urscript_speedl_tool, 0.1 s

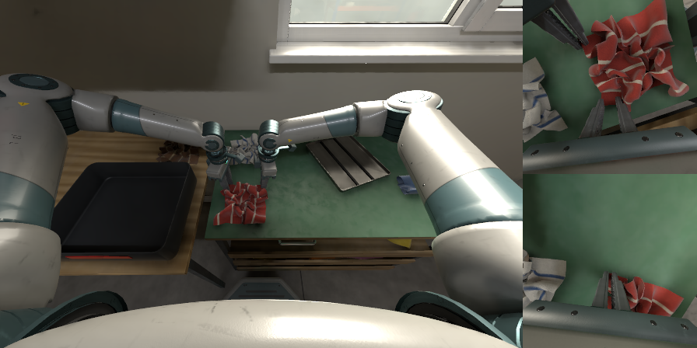R 10 602 415, -7 100 0, 13 1 -99, 7. L -138 601 405, 4 100 0, -22 0 -98, 27. Base. Head 0 52. Camera 616, 0 79 61, 100 0 0

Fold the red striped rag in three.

speedl(in_tool([0.000, 0.000, 0.000, 0.00, 0.00, 0.00]), a=5) # right
rq_move(240) # right
speedl(in_tool([0.000, 0.000, 0.000, 0.00, 0.00, 0.00]), a=5) # left
rq_move(201) # left
set_base([0.000, 0.000, 0.00])
set_head([0.00, 0.00])
